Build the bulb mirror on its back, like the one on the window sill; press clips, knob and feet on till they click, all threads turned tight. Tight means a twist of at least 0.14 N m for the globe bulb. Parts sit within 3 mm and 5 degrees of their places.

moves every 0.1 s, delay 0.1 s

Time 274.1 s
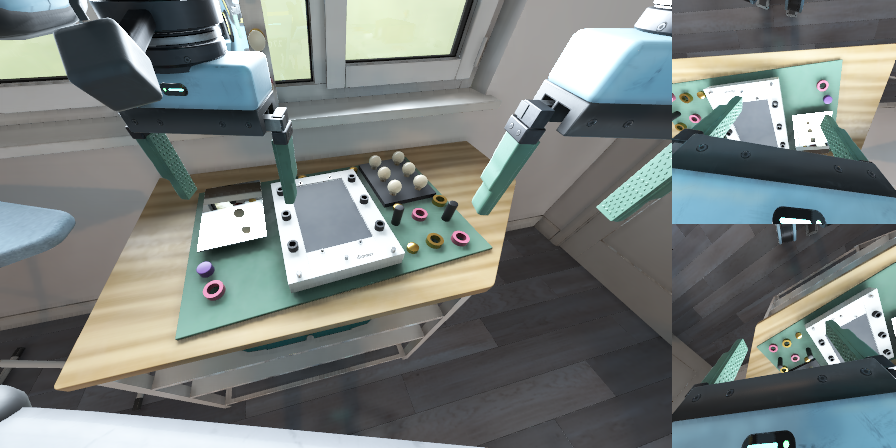C548 R550538289499600499400499507110e617505259 L471542299500600500400500507110e397505283

hold
B501499504
B505498516
B510495531
B515493545
B519492556
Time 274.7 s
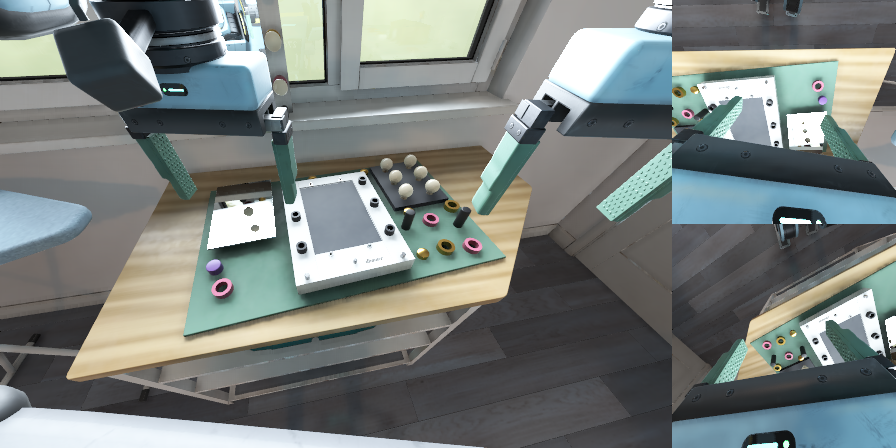C548 R550538289499600500400499507110e618505257 L471542299500600500400500507110e398505284

B522491565
B524490570
B524490571
B523490568
B521491561
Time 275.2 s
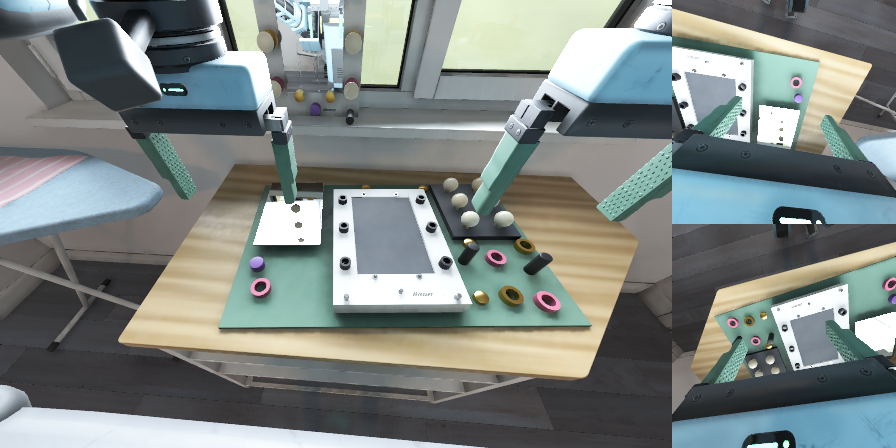C548 R549538289499600499400499507110e618505255 L471542299500600500400500507110e398505284

B517492552
B513494540
B508496525
B503499510
hold
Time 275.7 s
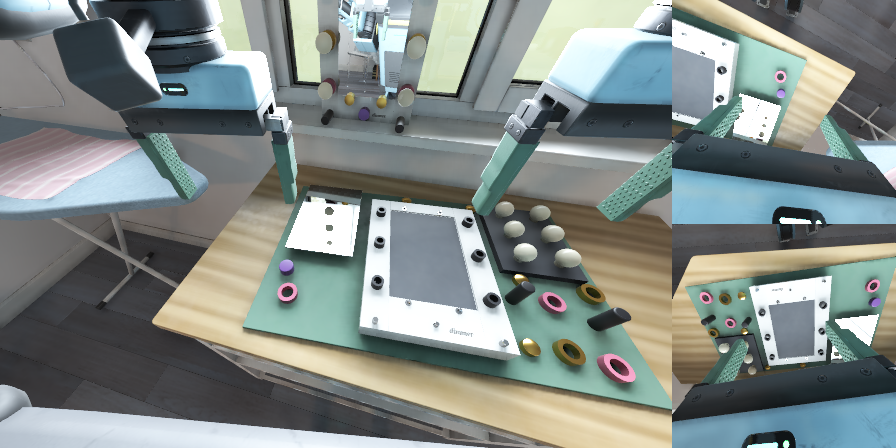C548 R550538289499600499400499507110e617505258 L471542299500600500400500507110e397505283

hold
hold
hold
R500500500500523500500 L500500500500523500500
R500500500500546500500e499490493 L500501500500543500500
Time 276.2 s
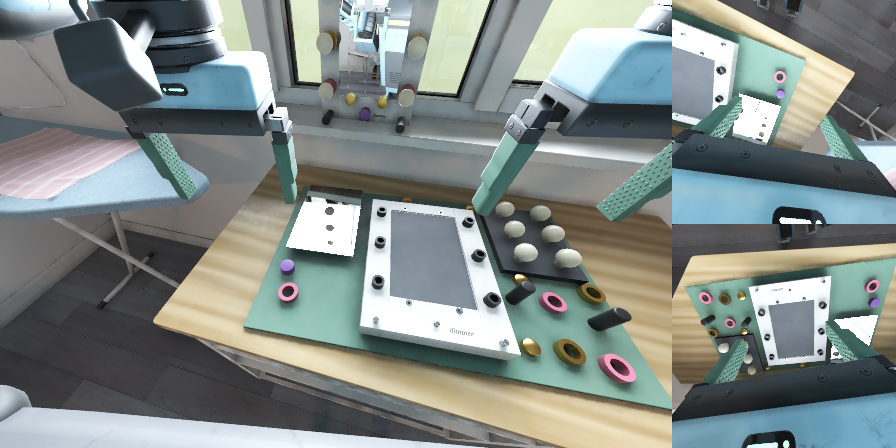C548 R549538289499600499401499511110e617505259 L471542299500600500401500511110e397505283

R500500500500555500500 L500507503500535500500
R500500500500555500500e499487490 L500515507500519500500
R500500500500555500500 L500526512500514500500
R500500500500555500500e498487490 L500533517500516500500
R500500500500554500500e499492494 L499535521501517500500
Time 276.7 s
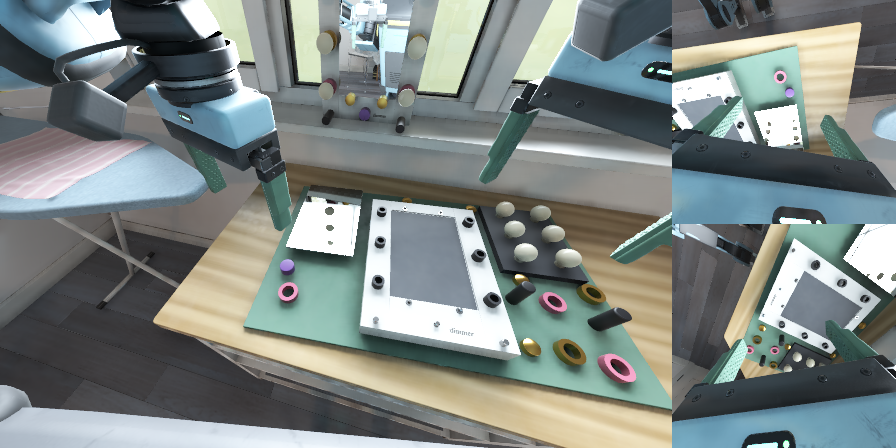C548 R549538289499600499458500591110e616499255 L471551303500600500419500559110e397513287

R500500500500551500500 L499534523501517499500
R500500500500550500500e500501501 L500532524500518499500e500518506
R500500500500550500500 L500530526500518500500
R501500500500550500500e500500500 L500527529501518500500
R501500500500550500500e500501500 L499525530501518499500
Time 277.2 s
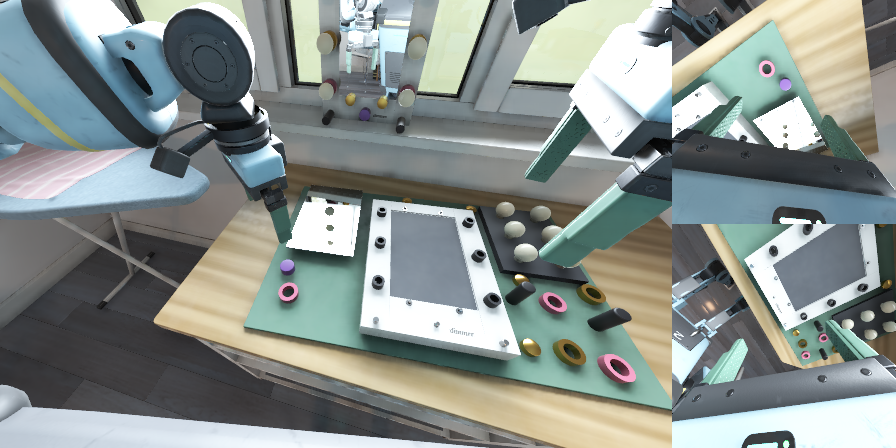C548 R549538289499600499550501586110e616497253 L471568316501600500444500583110e398524291

R500500500500551500500e499502502 L499523532501517499500
R500500500500551499500 L500521534500517500500
R500500500500550499500e499498500 L500519535500518500500
R500500500500550500500e500501501 L499518535501518499500
R499501501500547500500e500502502 L499516536501518499500
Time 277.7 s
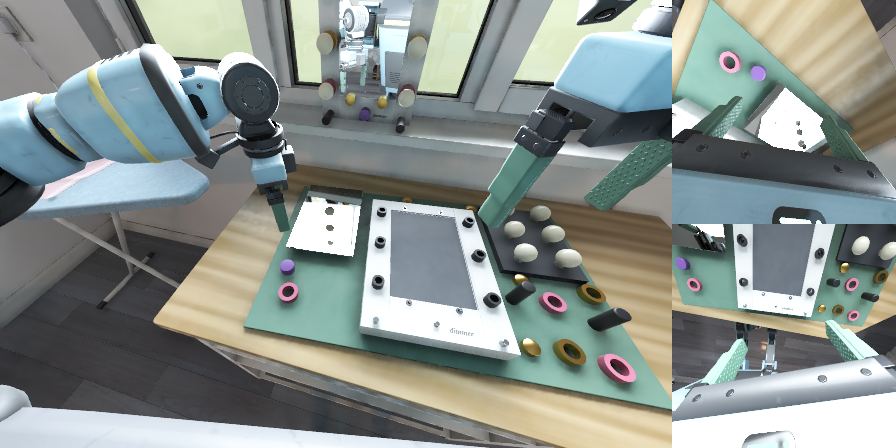C548 R549538289499600499600501509110e616497253 L471580334502600500474501597110e403532295

R497505505500532500500e499506507 L500517538501519500500
R495509510500517500500e497511514 L500519538500519500500
R491516517500513500500e494516521 L500522536500519499500
R488522522500515500500e491518525 L500523531501517499500
R486525525500517500500e488514523 L500522520501512500500
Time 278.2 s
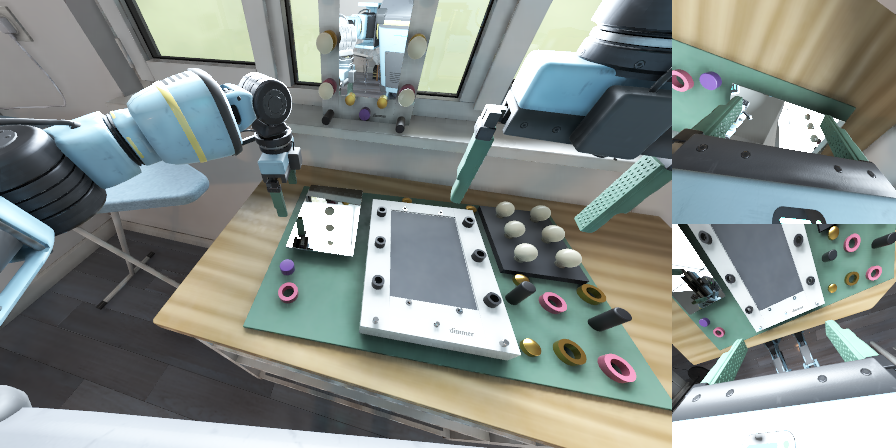C548 R547543294499600499592500461110e614501259 L470591354504600499509501600110e414538299

R485525526500518501500 L500517510501506500500
R485525526500519501500 L500509503
R485525527500519500500 L500502500
R485525527500518500500
R485526527500518500500
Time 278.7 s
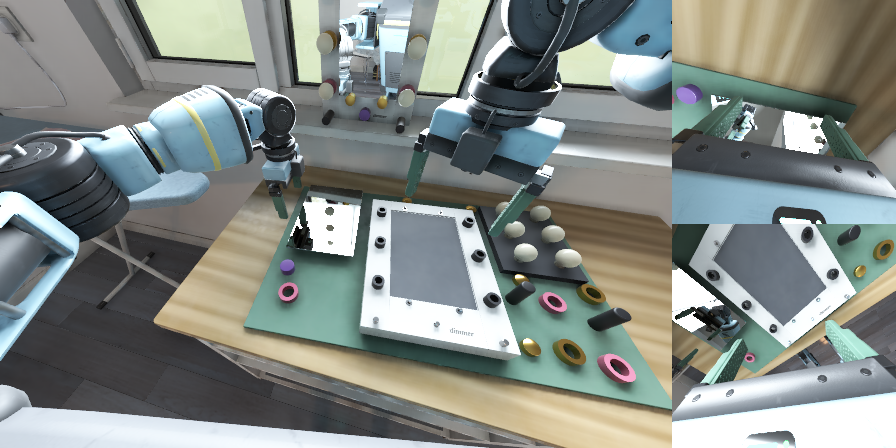C548 R539557309499600498573500432110e606507270 L470597358503600499517500599110e418542300

R485525527500518501500
R484524528500518501500
R484524528500519500500 L500500500
R484524528501519500500
R484523528501518500500
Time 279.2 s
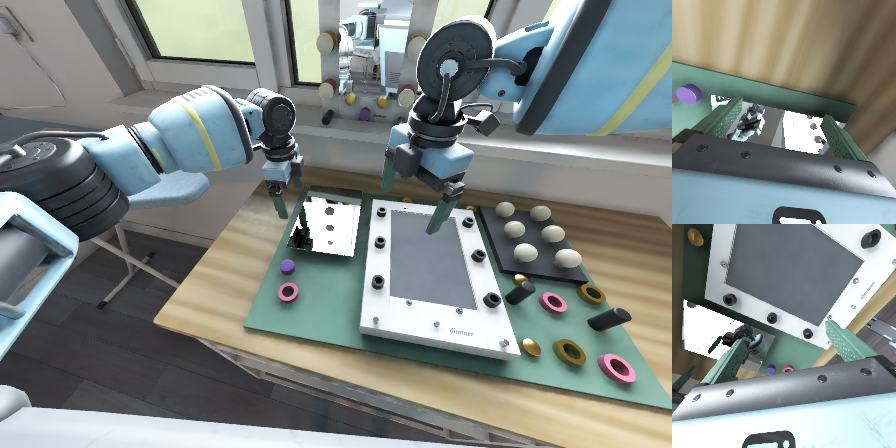C548 R530571324498600498545499411110e595512280 L470597358503600500517500599110e418542300

R484522528500518501500
R485521527500519501500
R486520526501519501500
R486521526501518500500
R486524527500518500500e469510509
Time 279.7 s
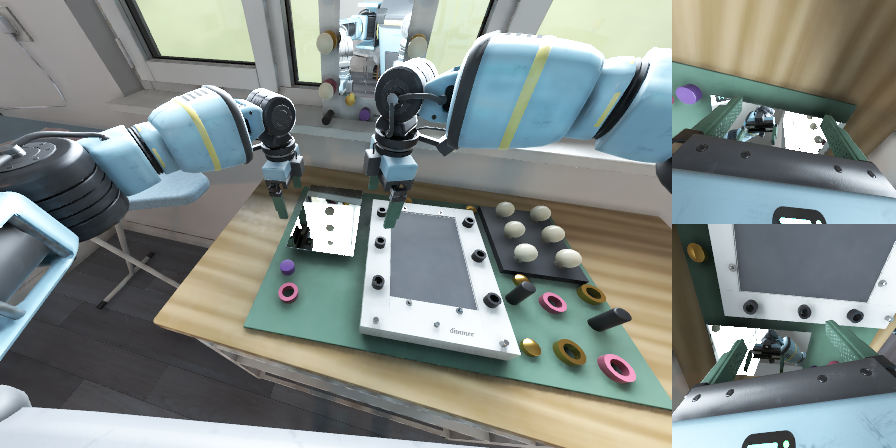C548 R522584341497600499507500400110e578521289 L470597358503600500517500599110e418542300

R486526525500518500500
R488525521501516501500
R493522513501510501500
R497517506501505500500
R499509502
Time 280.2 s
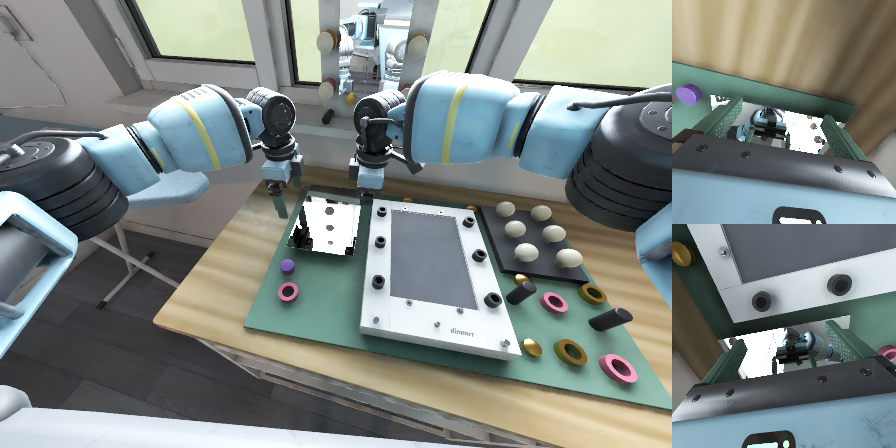C548 R517595350496600500484500401110e568527291 L470596358503600500517500599110e418541300

hold
R500500500500500500500
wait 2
R503507503 L502508501500501499500
R506515505500501500500 L504517501500501498500
R505521504 L503523501
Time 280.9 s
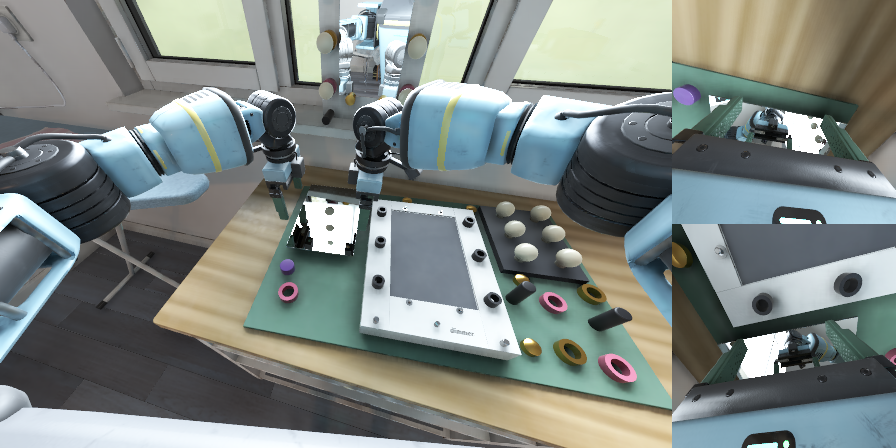C548 R518598351497600501483500401110e567529292 L471599358505600499518500598110e418542300

R501522501 L501521501
R500515500 L500515500
R500507500 L500507499
R499502500 L502502499
R497501500 L503501500
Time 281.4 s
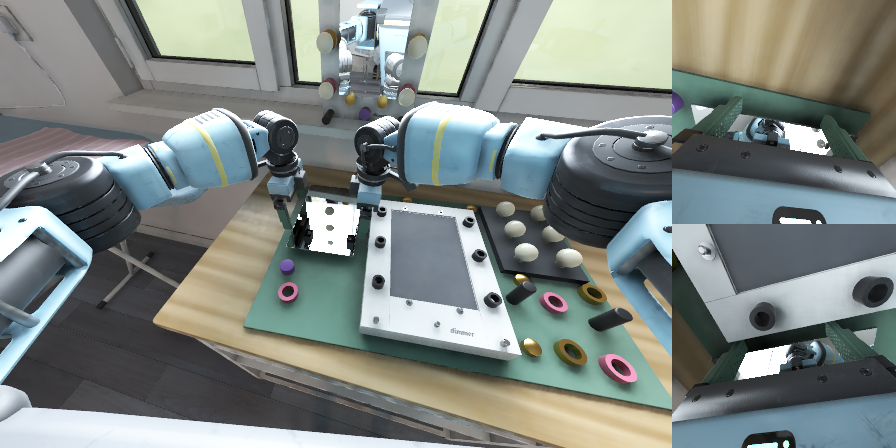C548 R518606352497600501482500402110e566534293 L471607358505600499518500598110e419547300

R496500501 L504500500
R495500501 L505500499e504496501
R493500501 L507500499
R491499501 L509499498
R490500500
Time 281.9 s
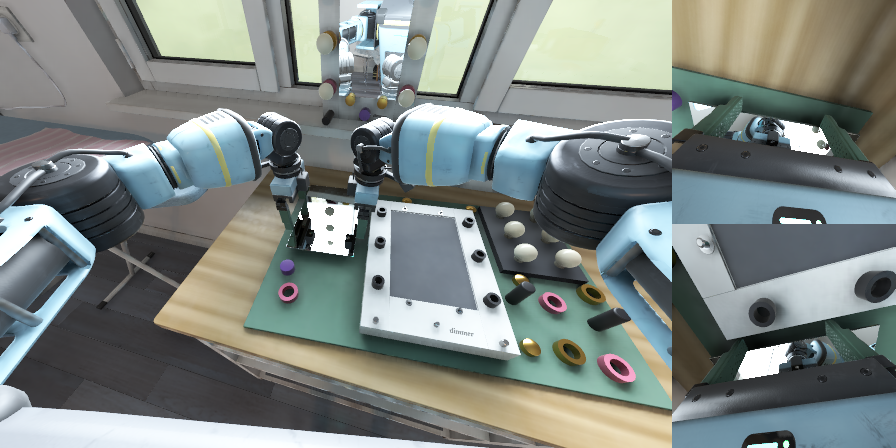C548 R517607352498600500482500402110e564535293 L472607359504600500518500598110e420547300

R489499500 L510498498
R489495500 L511495498
R489490500 L511490498
R490483499501500504500 L511483497
R490477498 L512477496
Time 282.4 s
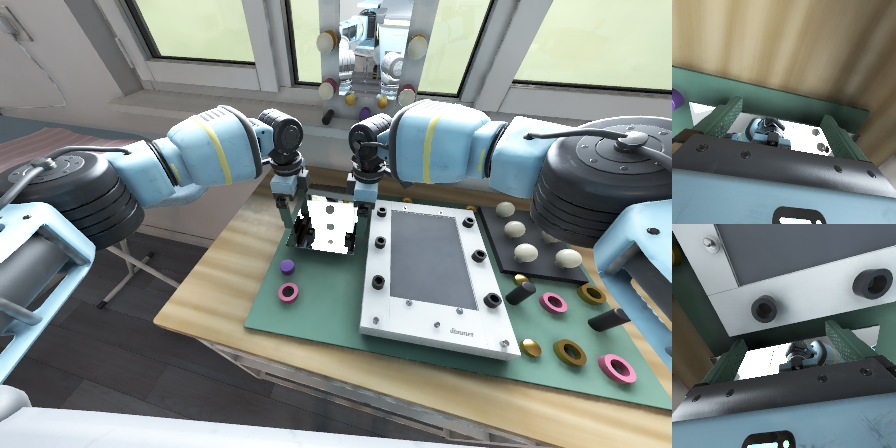C548 R517604352499600500482500402110e564533293 L472604358502600500518500598110e420545300

R493473496 L514472494
R496473493 L517472490
R502479487501498503500 L522479482499498497500
R506488482501496504500 L527488474499496497500
R509494479500495504500 L529494471500495496500e497496500
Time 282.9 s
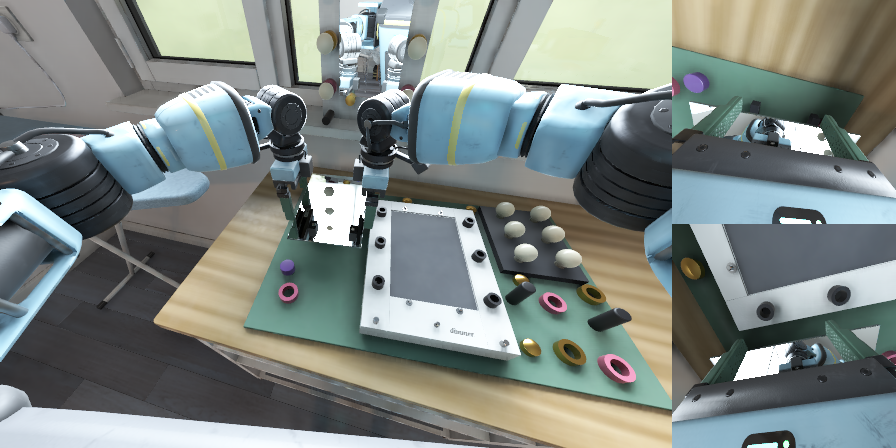C548 R521594348500600500484500401110e569526291 L476594353502600500516500599110e420541300

R509496478500495504500 L530496470500495496500e497496499
R509497478500495504500 L530497470500496496500
R509497479500495504500 L529497472500496496500
R507498481500496503500 L528498474500496496500
R503498483500496503500 L525498478500496496500
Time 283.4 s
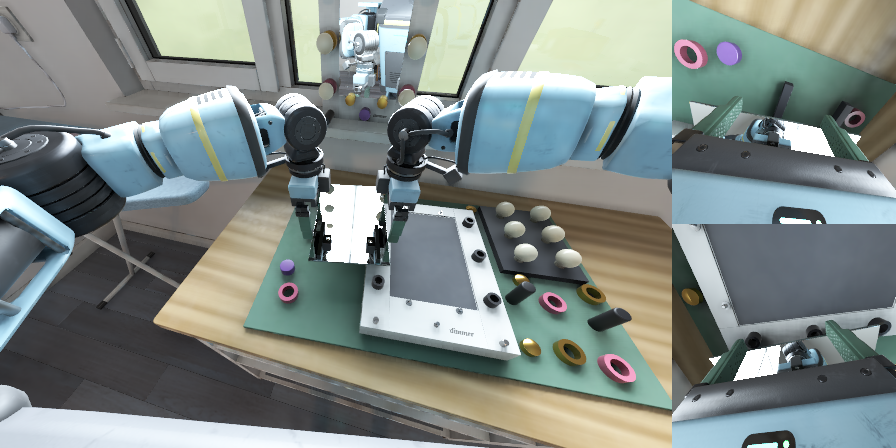C548 R532593337500600501493501400110e588521286 L487594338502600500506500600110e419540300

R499497488499497504500 L520497484
R496497491 L517497489500498496500
L514497493
R490498497500499504500
hold
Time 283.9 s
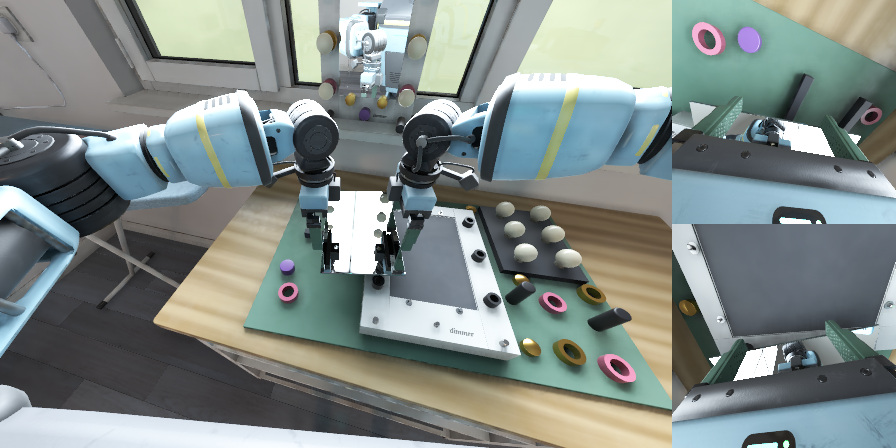C548 R536593333499600500496500400110e592520284 L490594333501600500504500600110e419540300

hold
B500500499
B499495495
B498488487
B496480478
B495474471
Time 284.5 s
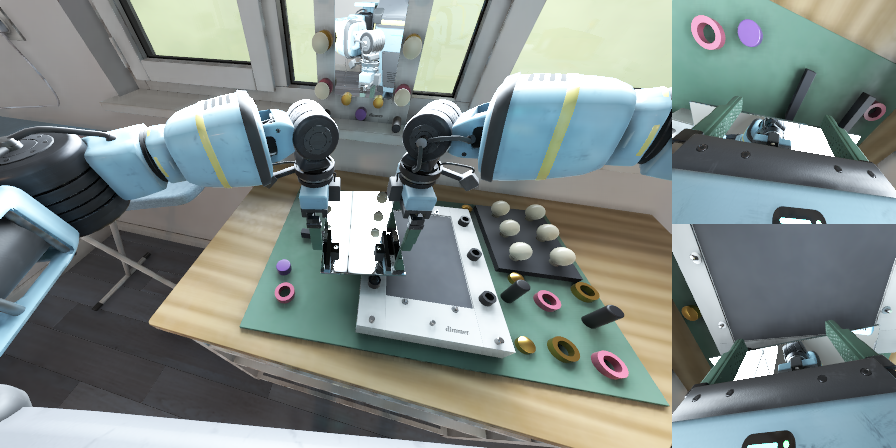C548 R536593333500600500496500400110e593520284 L490594333502600500504500600110e420540300

B494471469
B495472470
B496476474
B497483481
B498492491
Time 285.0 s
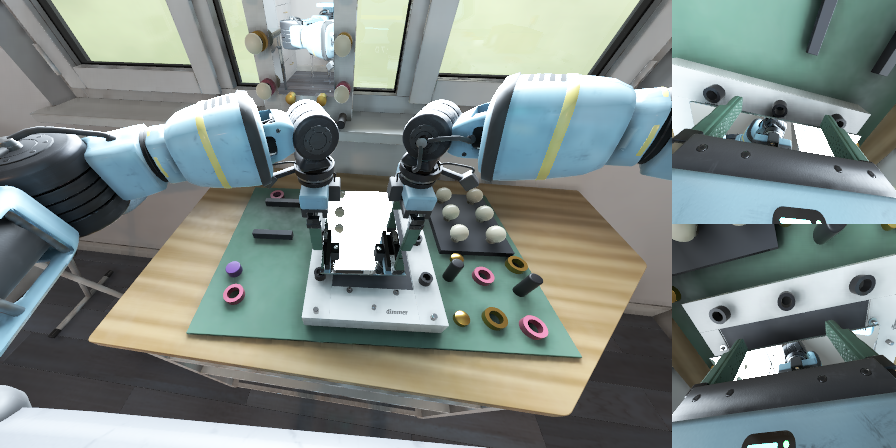C548 R536593333499600501496500400110e593520283 L490594333501600500503500600110e420540300

hold
hold
hold
hold
hold
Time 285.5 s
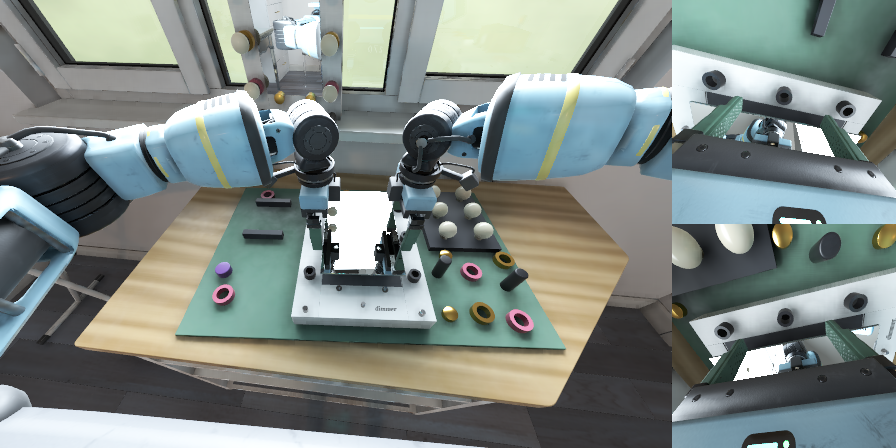C548 R536593333500600500496500400110e592520284 L490594333502600500504500600110e420540300

hold
hold
R489504498 L510504498
R489510497 L511509497
R489511497499500504500 L511510497500500496500
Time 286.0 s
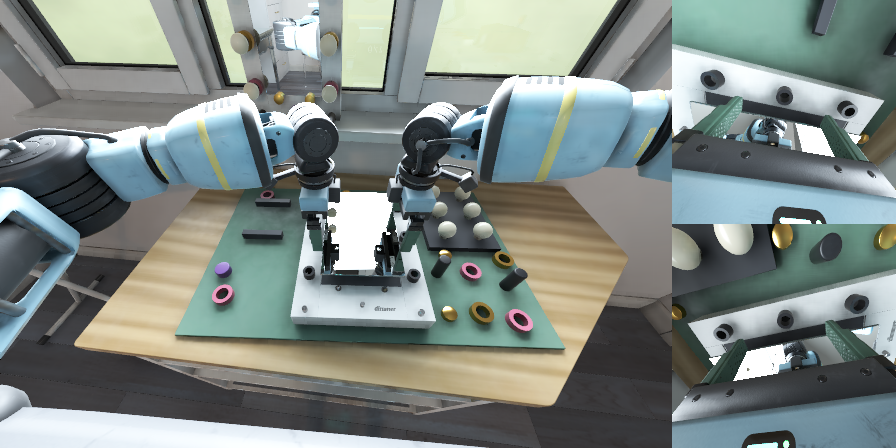C548 R536595333499600500496500400110e592521284 L490595333502600500504500600110e419540300

R489507497 L511506498
L510502498
R489499498 L510499498
hold
hold
hold
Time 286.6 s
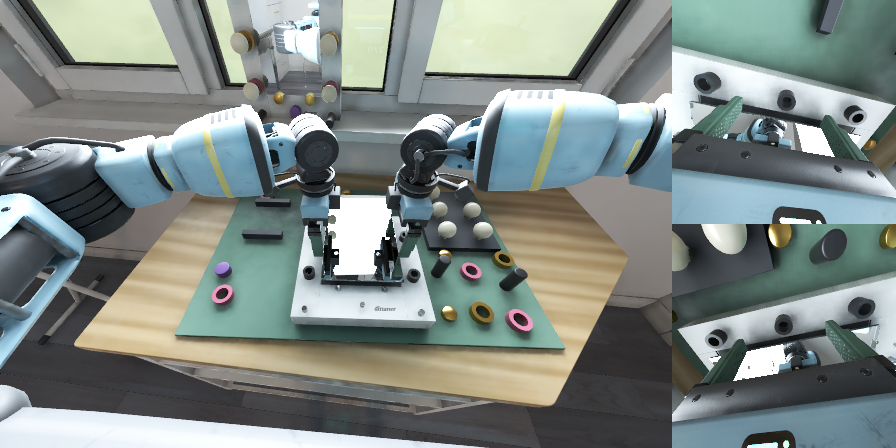C548 R536598333500600500496500400110e592523284 L490599332502600499504501600110e419543300

R488500499501500504500 L510500499502500496500
R488502499502500504500 L509502500503500496500
R488503499502500504500 L509502499
R488503499502499504500 L509502499503500496500
R488502499 L510502499
R489501498
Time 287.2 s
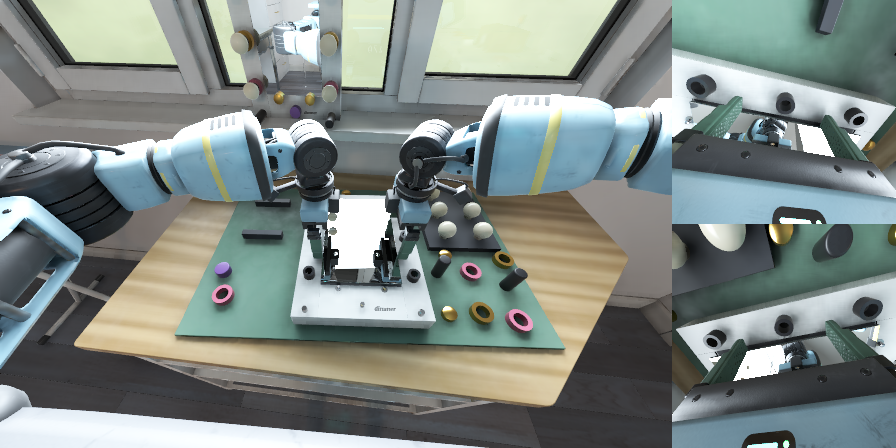C548 R535600333500600503496503400110e592523285 L490601333502600502504498600110e418543300

R490500498 L512499499
R491499498 L513499498
hold
R490498497 L511498497
R489498496 L510498496
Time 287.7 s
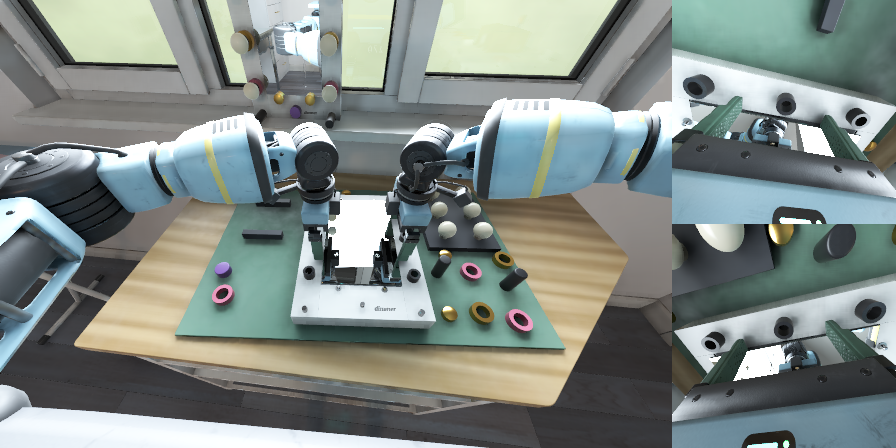C548 R536601333500600503496503400110e593523284 L490602333502600502504497600110e419544300

R489498495 L510498496
R491498497 L508498497
R493498497 L506499497500500496500
R494498497 L505499497
R495499497499500503500 L504499498
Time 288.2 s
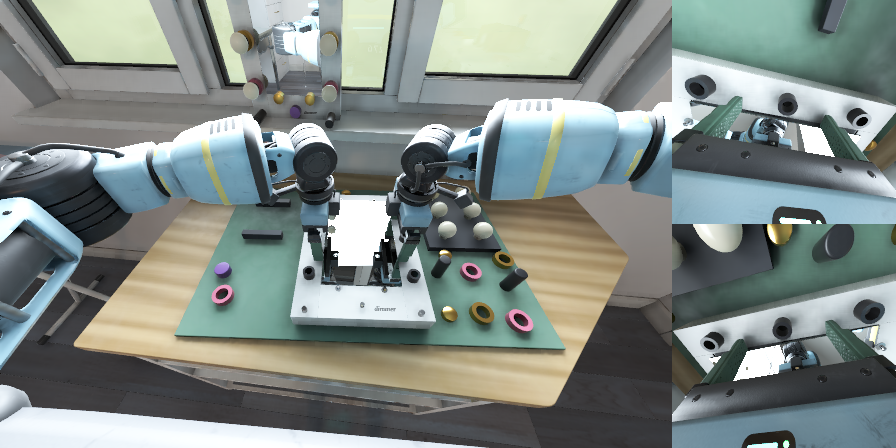C548 R536601332499600504496504400110e593523284 L490601332502600503504497600110e418544300

R496499497 L503499498
L502499498
R498499498 L501499499
R502500500 L498500500
R503499500 L497499500
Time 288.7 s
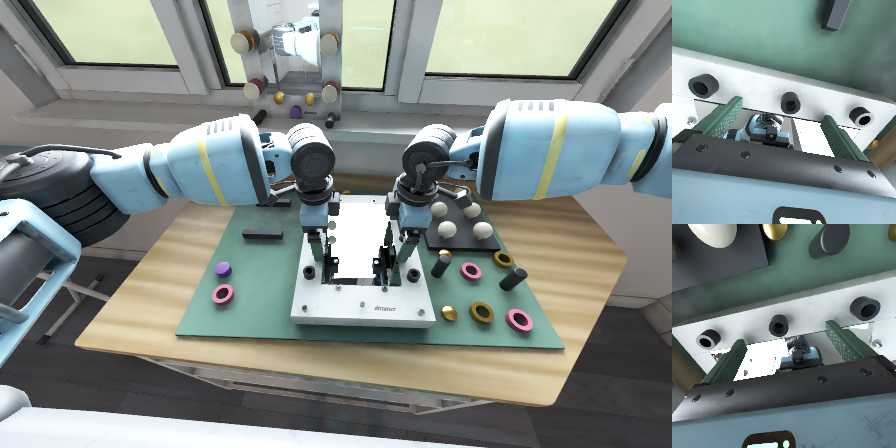C548 R535601332497600503496503400110e594524284 L491601332505600503504497600110e417544300

R503497500 L497497500
R502491500 L498492500
R502487500 L499487500
R501487500 L499486500
R500489500 L500489500
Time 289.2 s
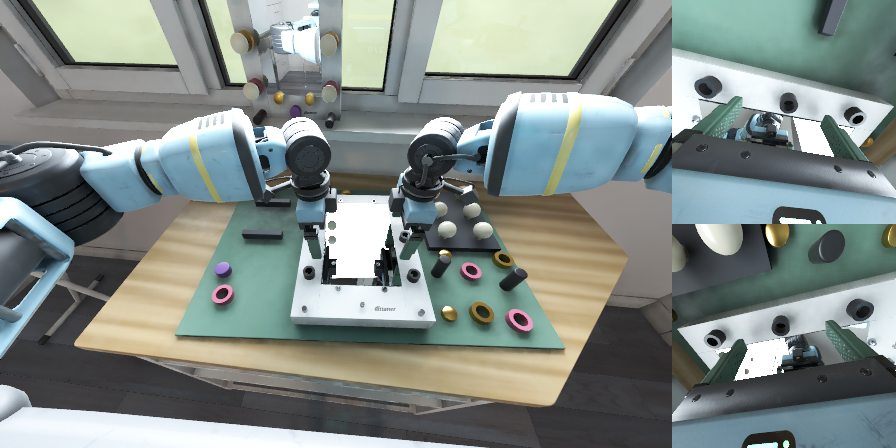C548 R536598332496600503496503400110e595522283 L489598332505600503504497600110e416543299

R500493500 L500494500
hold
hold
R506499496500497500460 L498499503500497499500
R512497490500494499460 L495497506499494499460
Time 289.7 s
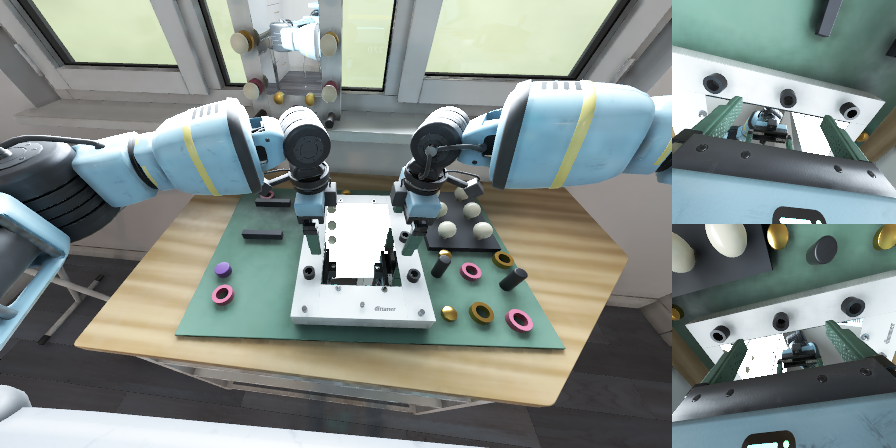C548 R536594331496600503496503400110e596521282 L489595332505600503504497600110e415541299

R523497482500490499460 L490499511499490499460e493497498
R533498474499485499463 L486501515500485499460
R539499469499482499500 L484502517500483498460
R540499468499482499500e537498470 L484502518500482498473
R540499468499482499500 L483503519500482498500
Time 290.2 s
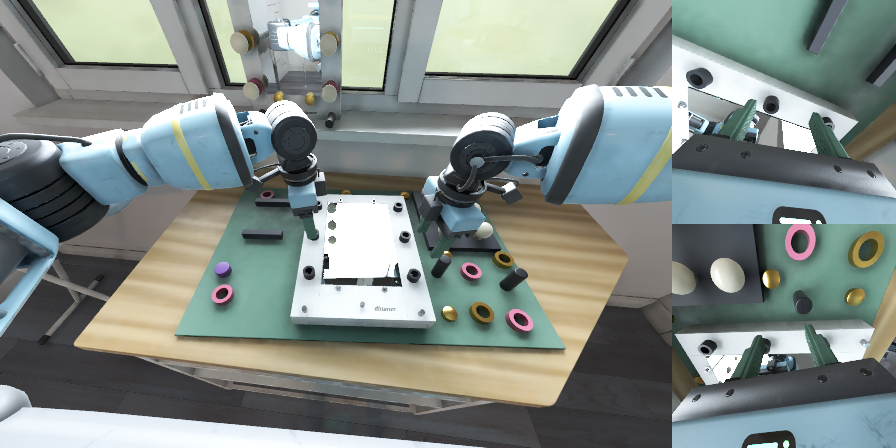C548 R550593320497600502519502402055e610520273 L484595338507600503482498598067e412541298

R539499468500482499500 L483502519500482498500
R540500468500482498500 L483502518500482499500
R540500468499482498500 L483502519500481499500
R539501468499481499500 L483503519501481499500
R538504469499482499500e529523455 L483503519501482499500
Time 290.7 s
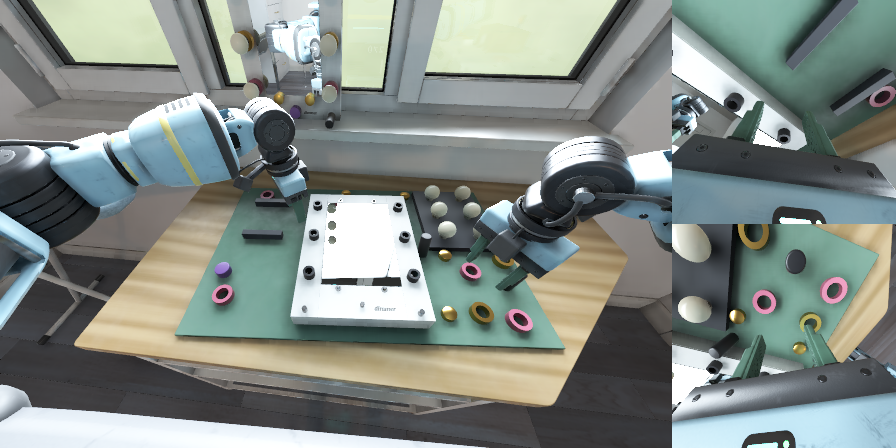C548 R572593303499600501551501414055e629523253 L474596348509599506449500586054e409543297

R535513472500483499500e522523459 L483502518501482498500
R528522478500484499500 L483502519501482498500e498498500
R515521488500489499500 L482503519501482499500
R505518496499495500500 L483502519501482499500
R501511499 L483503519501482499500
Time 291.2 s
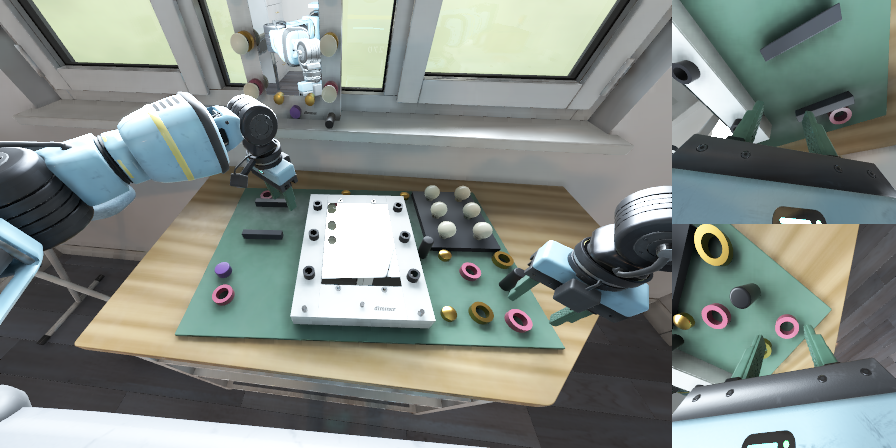C548 R588601290500600501574501432055e640533234 L465597359509599510423500564054e407543297

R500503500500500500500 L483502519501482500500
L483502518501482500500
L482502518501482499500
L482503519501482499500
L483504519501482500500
